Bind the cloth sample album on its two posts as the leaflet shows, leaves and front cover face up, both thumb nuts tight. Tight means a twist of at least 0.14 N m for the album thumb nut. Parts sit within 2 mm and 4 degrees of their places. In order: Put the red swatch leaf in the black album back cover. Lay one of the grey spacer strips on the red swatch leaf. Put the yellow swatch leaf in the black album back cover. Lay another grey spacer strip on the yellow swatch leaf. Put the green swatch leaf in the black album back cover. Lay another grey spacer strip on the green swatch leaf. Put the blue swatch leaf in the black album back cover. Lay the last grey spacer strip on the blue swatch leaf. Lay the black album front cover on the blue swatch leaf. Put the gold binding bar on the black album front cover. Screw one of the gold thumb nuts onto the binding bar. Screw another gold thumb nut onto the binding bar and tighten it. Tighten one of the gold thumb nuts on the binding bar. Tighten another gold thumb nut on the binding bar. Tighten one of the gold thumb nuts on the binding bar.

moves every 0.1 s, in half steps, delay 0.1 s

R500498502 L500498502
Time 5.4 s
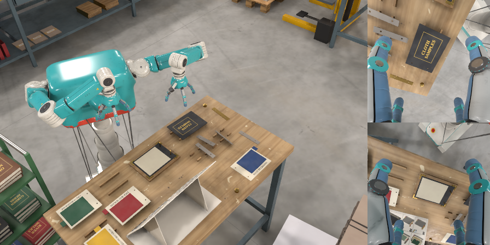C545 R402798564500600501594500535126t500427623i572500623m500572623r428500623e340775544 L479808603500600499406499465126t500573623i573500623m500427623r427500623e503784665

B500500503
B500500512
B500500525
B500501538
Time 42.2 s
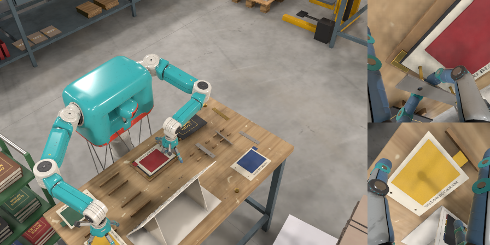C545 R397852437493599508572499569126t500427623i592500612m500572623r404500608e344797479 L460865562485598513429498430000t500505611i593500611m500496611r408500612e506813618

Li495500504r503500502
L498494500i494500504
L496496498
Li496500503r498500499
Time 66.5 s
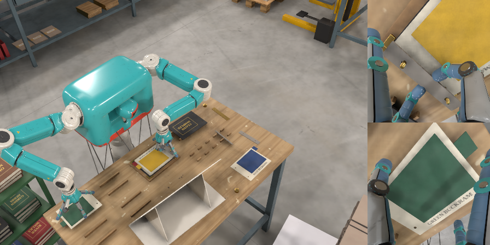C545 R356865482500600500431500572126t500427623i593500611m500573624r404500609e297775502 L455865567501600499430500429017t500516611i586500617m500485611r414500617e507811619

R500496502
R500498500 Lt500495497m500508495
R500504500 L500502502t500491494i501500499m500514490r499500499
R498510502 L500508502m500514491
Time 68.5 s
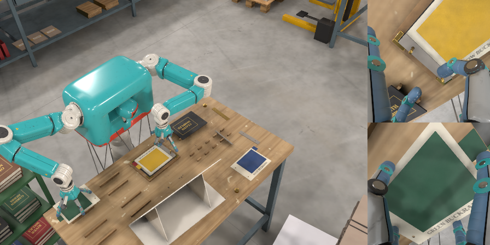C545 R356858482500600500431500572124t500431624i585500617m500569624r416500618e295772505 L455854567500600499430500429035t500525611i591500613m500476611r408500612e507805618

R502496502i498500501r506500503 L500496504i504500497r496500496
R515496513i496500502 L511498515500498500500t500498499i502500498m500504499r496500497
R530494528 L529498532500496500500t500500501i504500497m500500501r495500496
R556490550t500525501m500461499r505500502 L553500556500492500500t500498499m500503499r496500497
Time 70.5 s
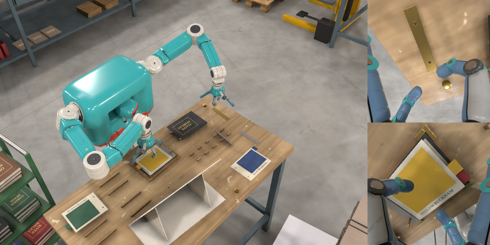C545 R438852550500600500430501572045t500465616i596500609m500524611r408500612e391802492 L531858645499600500459499409033t500524612i596500609m500477611r404500609e501784707

R515518515t500504497m500495500 L586500593500488500500
R502512504t500504499m500495500 L586500591500488500500
Rt500504500m500495500 L581498586500488498500
Rm500495500 L564498567500492498500
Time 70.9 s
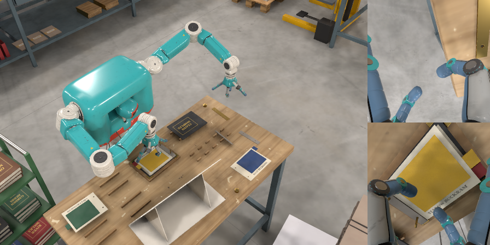C545 R441856553501600500430501572032t500471612i596500609m500517611r408500612e396805496 L553859667500600500470499405033t500524612i596500609m500477611r404500609e498782711

Rt500504500m500495500 L542498545500494500500
Rt500506500m500495500 L520498522
Rt500506500m500494500
Rt500506500m500494500
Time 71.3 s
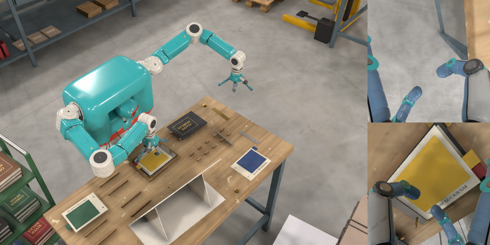C545 R441856553501600500430501572023t500476612i596500609m500513612r408500612e396805496 L558859673499600499472499404033t500524612i596500609m500477611r404500609e499783710

Rt500505499m500494499 L498496500
Rt500505499m500494499
Rt500505500m500495500
Rt500505500m500496500 L500496500
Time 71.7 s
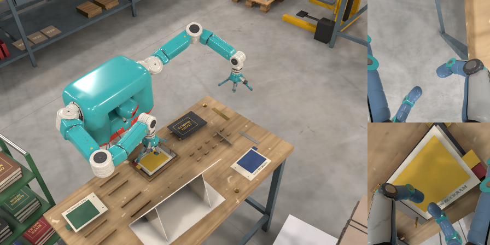C545 R441856553501600500430501572009t500483611i596500609m500506611r408500612e396805496 L558859673499600500472500404033t500524612i596500609m500477611r404500609e499783710

Rt500505500
Rt500505500
Rt500505500
Rt500505500
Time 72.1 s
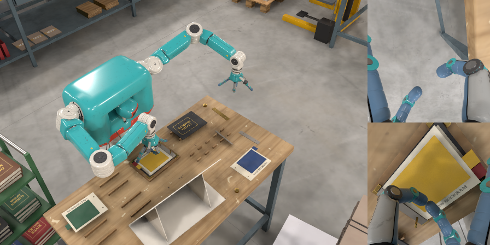C545 R441856553501600500430501572000t500489611i596500609m500503611r408500612e396805496 L559859673500600500472500404033t500524612i596500609m500477611r404500609e499783710

Rt500505500
R492496495t500494500m500512500r498500498
R478496482t500487500m500519499
R458496459t500478500m500524500
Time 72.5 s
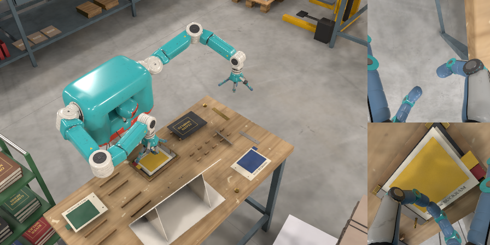C545 R440856552501600500430501572005t500489612i596500609m500508611r408500612e395805496 L559859673499600500472500404033t500524612i596500609m500477611r404500609e499783710

R435494437500502500500t500480505m500529510r498500498
R417494421t500474511m500529512
R408494411500502500500t500473510m500529509
R406492409498502500500t500472506m500529504
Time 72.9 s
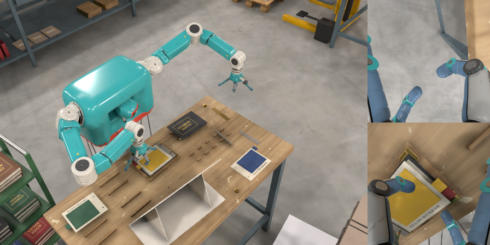C545 R425855538501600500431501572066t500461620i596500609m500541621r410500614e379804486 L559859673499600500472500404033t500524612i596500609m500477611r404500609e499783710

R404492412498504502500t500475502m500525501
R404494412t500483501m500519500
R404494410500502502500t500491500
R404494410500502502500t500494499
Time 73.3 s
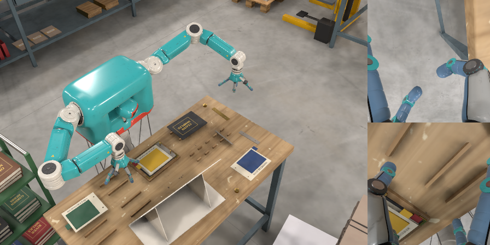C545 R405854518501600500433501574126t500431624i596500609m500570623r410500614e348800479 L559859673499600500472500404033t500524612i596500609m500477611r404500609e499783710

R406492409t500497499
R406492409500502502500
R406492409500504502500
R404492412
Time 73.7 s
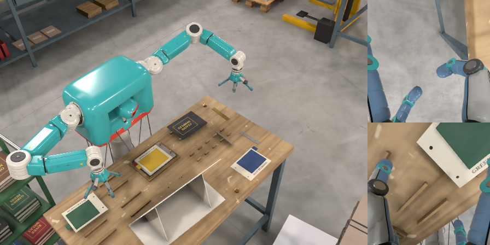C545 R385853499501600501434500575126t500428623i596500609m500573623r410500614e317789485 L558859673499600500472500404033t500524612i596500609m500477611r404500609e499783710

R404492412498502500500
R411494415498502502500
R419494422500502502500
R439494441
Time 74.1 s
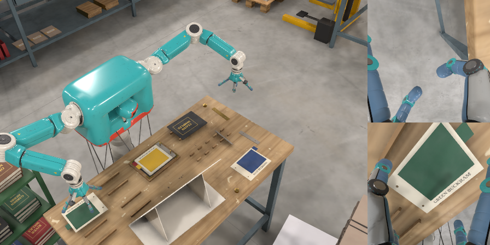C545 R365853481500600500436500577126t500428623i596500609m500573623r410500614e300777499 L558859673499600500472500404033t500524612i596500609m500477611r404500609e499783710

R461494463
R481496484
hold
hold
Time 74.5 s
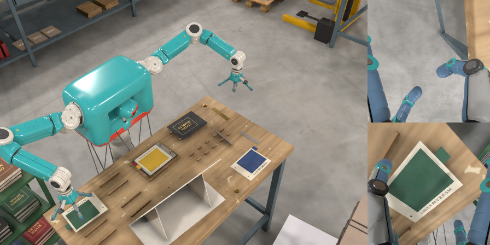C545 R358852473500600500436500577126t500428623i596500609m500573623r410500614e297773503 L558859673500600500472500404033t500524612i596500609m500477611r404500609e499783710

hold
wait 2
R502498500
hold
hold
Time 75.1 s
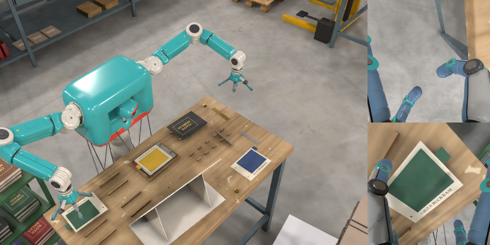C545 R358852473500600500436500577126t500428623i596500609m500573623r410500614e297773503 L558859673500600500472500404033t500524612i596500609m500477611r404500609e499783710

hold
R513512507504500504500
R525530514509500507500
R529548514511498509500
R525556512511498509500
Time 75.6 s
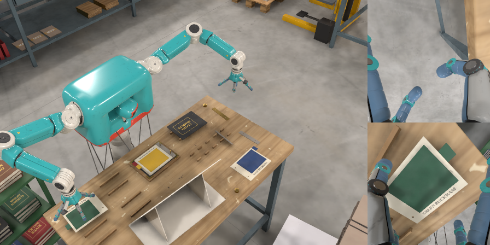C545 R361856475497600503436496577126t500428623i596500609m500573623r410500614e299777499 L558859673500600500472500404033t500524612i596500609m500477611r404500609e499783710

R513550511
R501536510
R491518513
R485504517
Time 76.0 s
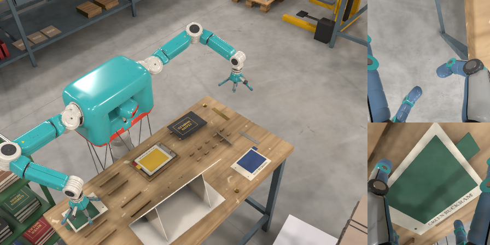C545 R364867478493599508435489576126t500428623i596500609m500572623r410500614e304785493 L558859673500600500472500404033t500524612i596500609m500477611r404500609e499783710

R482498520
R484496519
R487488511
R488480503498500498500
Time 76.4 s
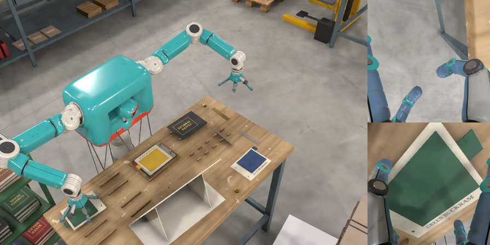C545 R361867481493599508435490576126t500427623i596500609m500572623r410500614e302783495 L558859673500600500472500404033t500524612i596500609m500477611r404500609e499783710

R481482492494498495500
R475490484489498491500
R479496486491500491500
R487496491496500494500
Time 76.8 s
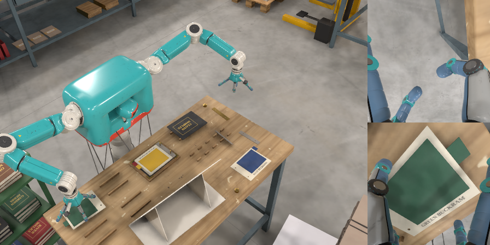C545 R357865479497600503435496576126t500427623i596500609m500572623r410500614e299777500 L558859673499600500472500404033t500524612i596500609m500477611r404500609e499783710

R494496497498500498500
hold
hold
hold
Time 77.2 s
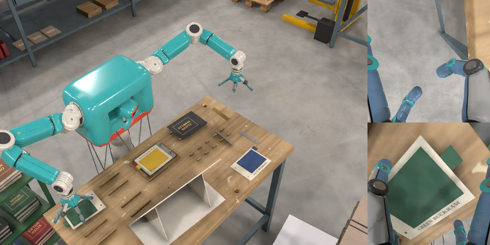C545 R355865478500600501435499576126t500427623i596500609m500572623r410500614e297775502 L558859673500600500472500404033t500524612i596500609m500477611r404500609e499783710

R502504500500502500500
R504512498500504500500
R502518498500504500500
R502520498t500504500m500496500r494500495
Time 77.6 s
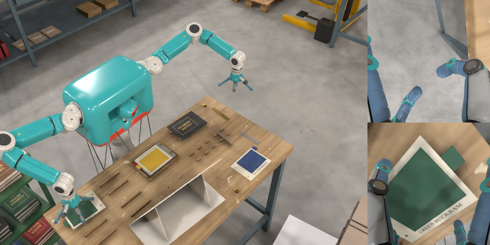C545 R356867478499600501436499577126t500427623i596500609m500572623r410500614e298777501 L558859673500600500472500404033t500524612i596500609m500477611r404500609e499783710

R500514500t500505500m500495500
R500506500t500505500
Rt500505502m500492503
Rt500516505i496500504m500475506r501500501
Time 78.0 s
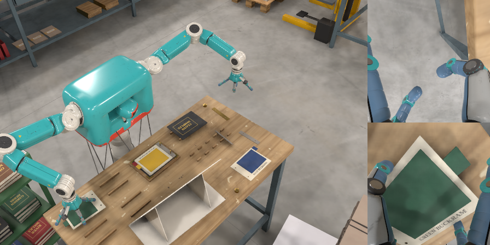C545 R356870478499600501437499577126t500430623i596500609m500571622r405500610e299779499 L558859673500600500472500404033t500524612i596500609m500477611r404500609e499783710

Rt500526505i495500504m500459505r504500504
R498496500t500529504i495500504m500456503r507500505
R498486500t500529503i495500504m500456502r506500505
R500474500i495500504r505500504
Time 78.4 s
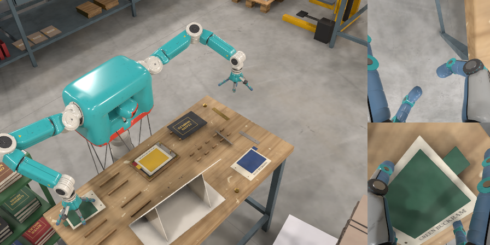C545 R356870478499600501437499577124t500431624i591500613m500569624r410500614e299778499 L558859673500600500472500404033t500524612i596500609m500477611r404500609e499783710

R500454502i494500504r506500504
R498440502498500498500i494500504r504500503
R498452502i494500504
R500476502i494500503r503500501
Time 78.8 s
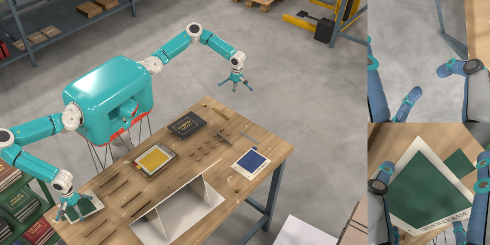C545 R356860478500600500436500577124t500432624i584500618m500569624r415500617e297773503 L558859673500600500472500404033t500524612i596500609m500477611r404500609e499783710

R500490498r501500500
Rr501500500
Ri496500502r504500502
Ri495500503r506500503
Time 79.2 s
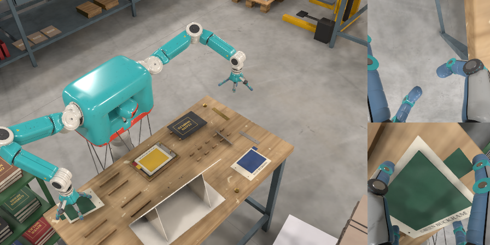C545 R356859478500600500436500577124t500432624i581500619m500569624r417500618e296773504 L558859673500600500472500404033t500524612i596500609m500477611r404500609e499783710

R500500502
R500512502r504500502
R500524502i497500501r503500501
R500532500502502502500
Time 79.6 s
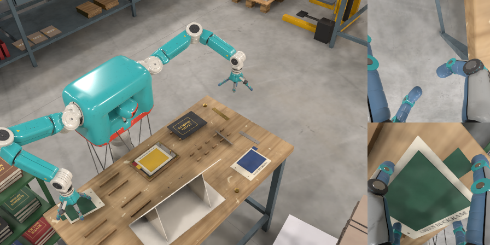C545 R356861478500600500436500577124t500431624i580500620m500569624r423500621e297773503 L558859673500600500472500404033t500524612i596500609m500477611r404500609e499783710

R500532500t500522503i498500501m500467503
R500526500t500507502i499500501m500489503r499500500
R500516500t500499500m500501500
R498508500t500498500i500500501m500501500
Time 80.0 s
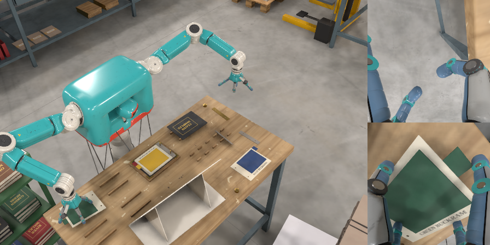C545 R356868478499600501437499578126t500430624i580500620m500569624r423500621e298777500 L558859673500600500472500404033t500524612i596500609m500477611r404500609e499783710

hold
R498506502
R500508502i499500500
R500510502m500499501
